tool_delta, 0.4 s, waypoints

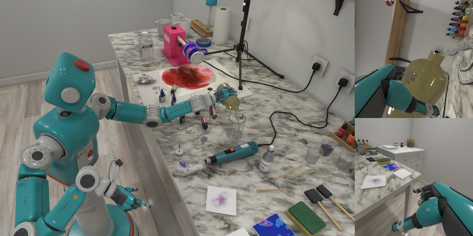R -101 637 410, 56 71 43, 61 0 -79, 42, tips 10 -5 82, 10 65 83, 4 29 49, -6 26 44, -14 25 40. L 227 609 868, 64 54 54, -66 75 2, 54, tips 13 9 81, 13 -55 83, 2 -54 85, -8 -56 81, -18 -55 72. Camera 759, 0 64 77, 100 0 0

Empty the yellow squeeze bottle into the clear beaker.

R491509490498501503501t500499500i500502499m500500500r500500500l500500499 L503495499502494512485t499465501i500521495m501521494r500503499l500501500
